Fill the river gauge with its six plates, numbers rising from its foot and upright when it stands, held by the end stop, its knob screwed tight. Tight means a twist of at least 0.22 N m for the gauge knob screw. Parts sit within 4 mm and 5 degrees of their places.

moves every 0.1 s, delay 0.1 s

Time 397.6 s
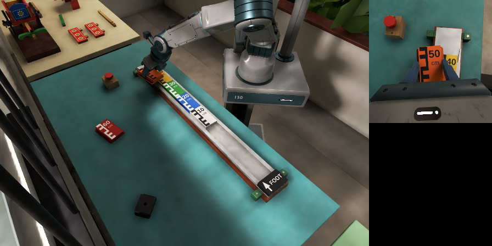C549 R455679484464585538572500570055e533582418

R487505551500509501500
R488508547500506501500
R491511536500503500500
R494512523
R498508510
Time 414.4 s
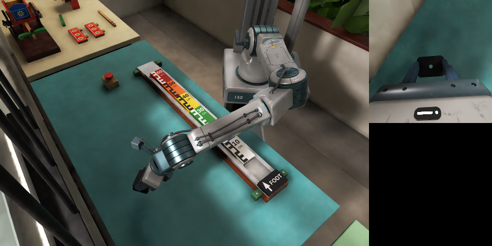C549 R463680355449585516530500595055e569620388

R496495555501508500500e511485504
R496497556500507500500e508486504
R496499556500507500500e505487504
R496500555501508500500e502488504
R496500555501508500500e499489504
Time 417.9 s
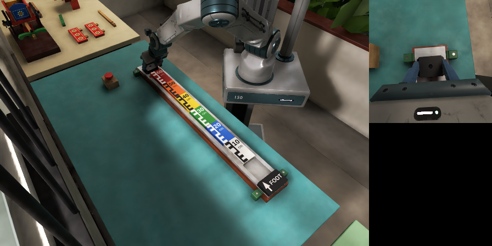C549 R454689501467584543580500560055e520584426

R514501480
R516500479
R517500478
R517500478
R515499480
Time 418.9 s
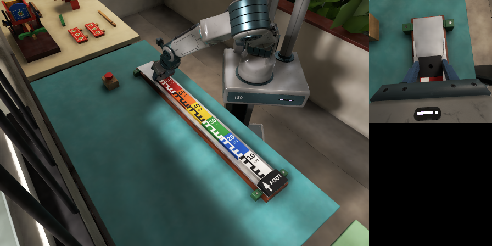C549 R467689484468584543580500560055e538586412

hold
hold
R500500500500500500515
hold
hold
hold
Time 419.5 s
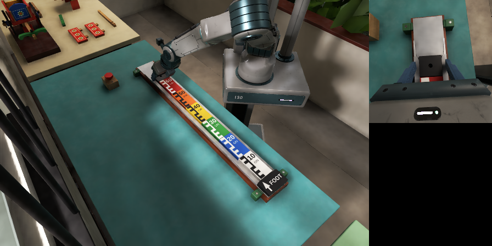C549 R467689484467584543580500560070e538585412

R499498500
R495489500500499499500
R489481499500496498500
R481480498500487495500
R475484498499477491500e487478527
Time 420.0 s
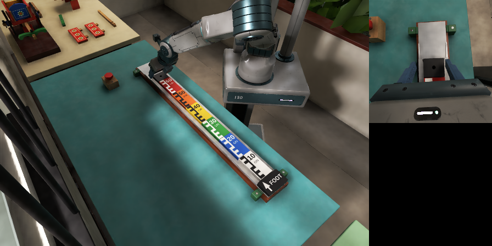C549 R462682483467586540574497567070e538583414

R473489499499472488500e482476534
R474492498500471488500
R475494497500470489500
R475496497500470490500
R475497498500470490500
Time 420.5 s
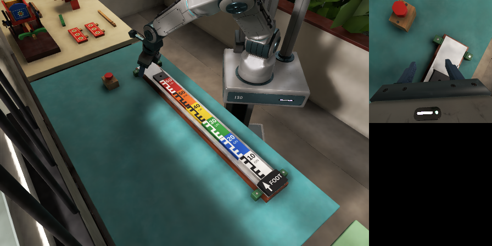C549 R448678482470593522526486595070e528573432

R476497498500470490500
R476497498500470490500
R476498498500470491500e478505520
R475498498501470491500
R476498498501469491500
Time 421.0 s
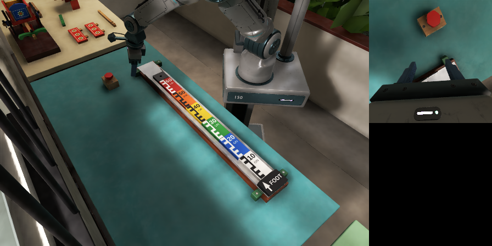C549 R435677481479597509468485593070e516574445

R476499499500469492500
R476499499500470492500
R476499499500470492500
R476500499500470492500
R475501500500471493500
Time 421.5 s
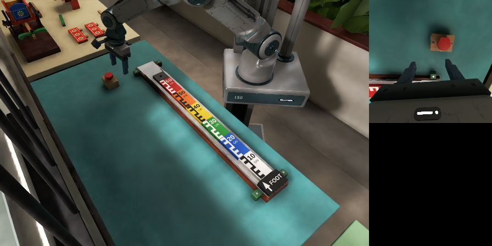C549 R422676481493600501420493560070e503582455

R473502499499473493500
R474505499499482495500
R478507501500491498500
R488505500
hold
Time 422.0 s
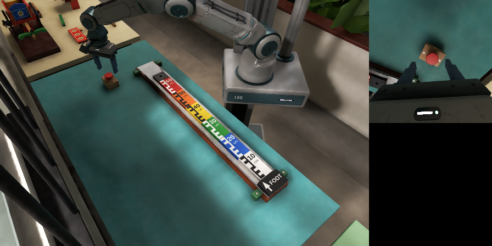C549 R410679481501600500406500534070e492594462

hold
R500500500
R499502500
R500509501500503500500
R500518501500505500500
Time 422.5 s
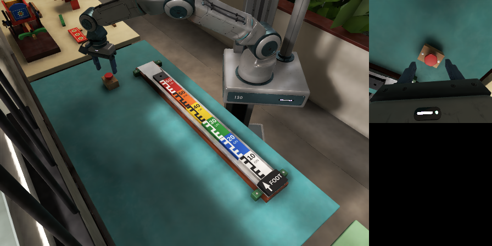C549 R410680481500600500407500536070e491595462

R500520502500504500500e495510496
R500517502
R500509500
R501503501
hold
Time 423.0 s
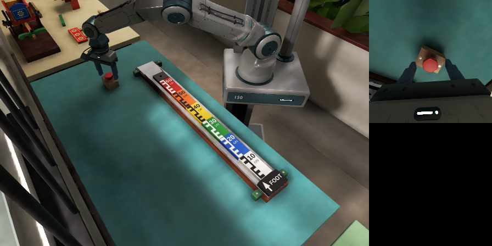C549 R410688481500600500408500539070e490598461

hold
R500500500500500500460
R500500500500500500460
R500500500500500500460
R500500500500500500463
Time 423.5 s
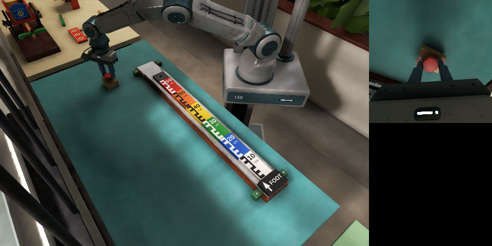C549 R410688481500600500408500539036e490598461

R500498500
R500492500
R500485500
R500480500
R500478500
R500479500
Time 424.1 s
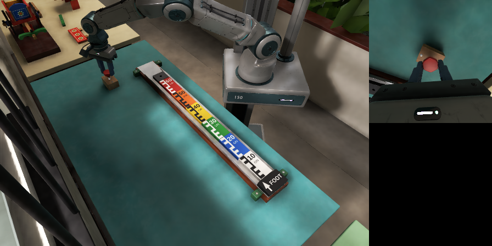C549 R410681481500600500408500539036e491595461

R502483500
R510486500500499500500
R518486500500495500500
R525489500500486500500
R528494500500476500500
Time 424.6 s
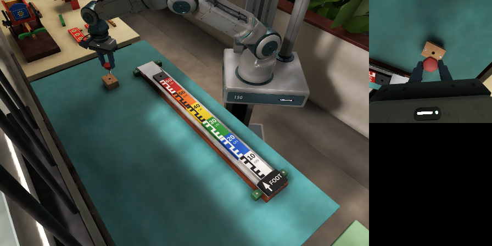C549 R415672482500600500406500533036e498586461

R527497501500471500500
R525498501500469500500
R524498501500469500500e516482504
R524499500500469500500
R524499500500468500500
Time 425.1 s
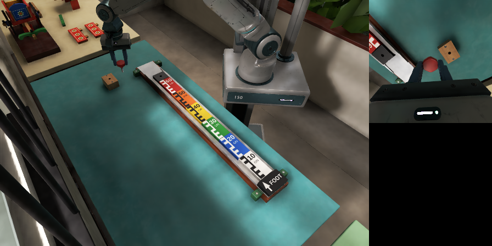C549 R429671482499600500402499479036e508574463

R524499501500469500500
R524500500500469499500
R523500500500469499500
R523500501500469500500
R524501501499469500500
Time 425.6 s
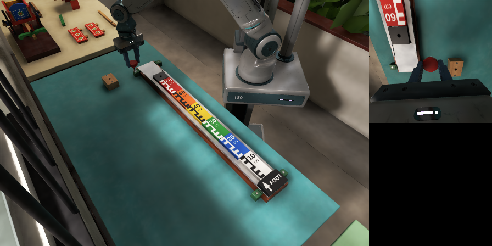C549 R442671482500600500431500428036e517566469

R524501500499468500500
R523501500500469500500e516488518
R521501501500473500500e515489524
R518501501500477500500e512491532
R517502500500478500500e511494540
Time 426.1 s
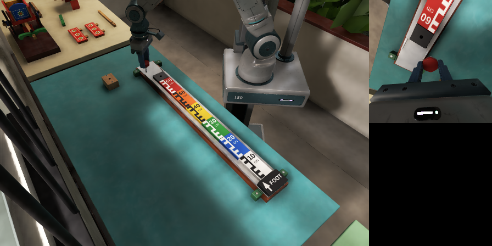C549 R454672483500600500479500402036e525560480

R518502501500479499500e511497543
R519501500499479500500e512499543
R520503499499482500500e511500536
R521507500500489500500e509499522
R517508500500495500500e507499510
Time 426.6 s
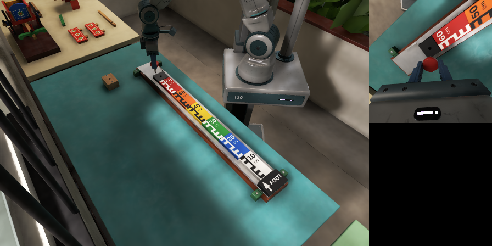C549 R464674483500600500516500401036e531559499

R509505499
hold
hold
hold
R500502501
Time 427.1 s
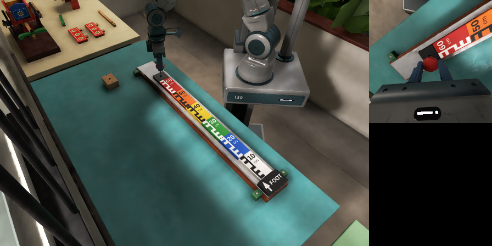C549 R468675483500600500518500402036e532559500

R499504501501500501500e498501503
R499505500e497502504
R500506500e496503504
R500506500e496503505
R500506500e496503505
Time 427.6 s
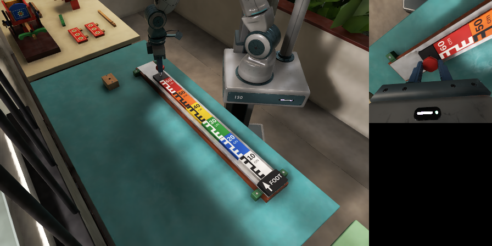C549 R467678483499600501518501402036e530560502

R500505500e497503504
R500505499e497503504
R500505499e496503504
R501506500e496503504
R501506500e496503504
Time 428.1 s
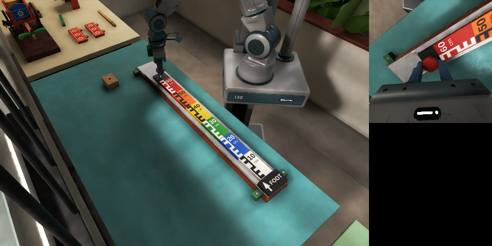C549 R467681483499600501518501402036e528562504

R500505499e496503503
R500505499e496503502
R500506499
R501506500
R501506500500500500500
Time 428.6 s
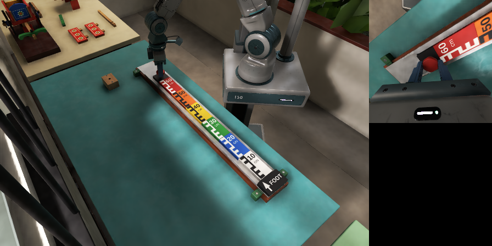C549 R467684483499600501518501402036e526563505

R500504499
R500500499
hold
hold
hold
hold
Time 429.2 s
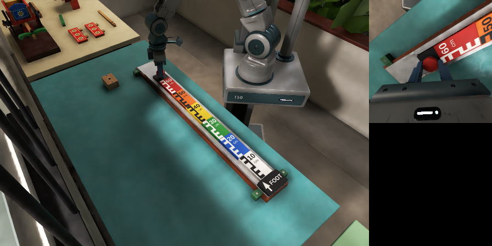C549 R467685483499600501518502402036e525563505

hold
R501500499500522500500
R501500499500544501500
R501500499500553501500
R501500498499554501500
R501500498499554500500
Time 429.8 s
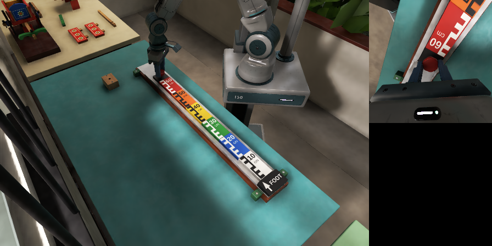C549 R467685483499600502449501414036e526561498

R500500498499554501500
R500500498499554501500
R500500498499554501500
R500500498499554502500
R500500498499553502500
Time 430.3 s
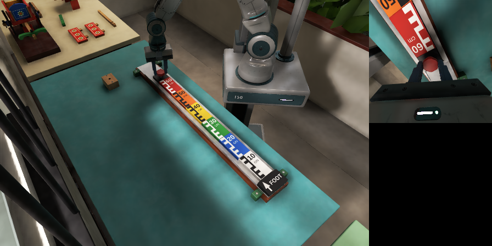C549 R468685483500600502400500497036e526560489

R500500497499553502500
R499500497499554502500e501499489
R499500498500554502500
R499500498500554502500
R499500498501554502500
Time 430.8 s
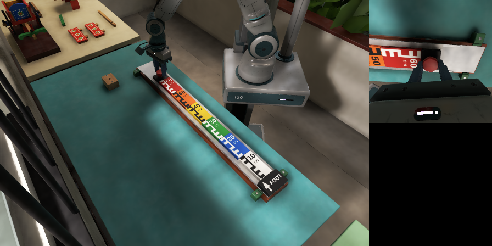C549 R468685483500600501444500583036e525559482

R499500498501554502500
R499500498501554502500
R499500498501554502500
R499501498501554501500
R499501499501553501500
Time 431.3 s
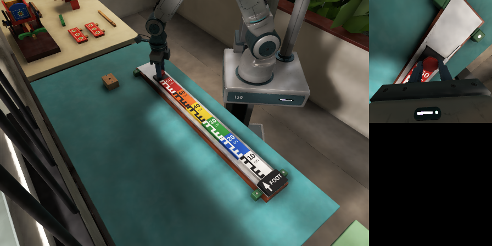C549 R468685483499600501540500592036e526559474

R499501499500553501500e499501487
R499501499500554501500
R499501499500554501500
R499501499500554501500
R499501499500554501500
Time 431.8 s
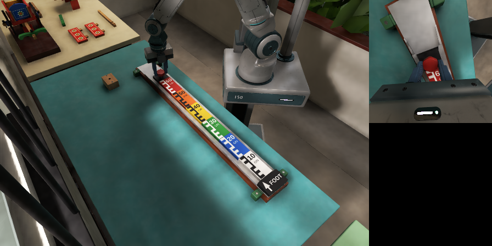C549 R468685483499600502599501516036e525561466

R499501499499554501500e500503486
R500501499500553501500
R500501499500553501500
R500501499500554502500
R500501499500554502500
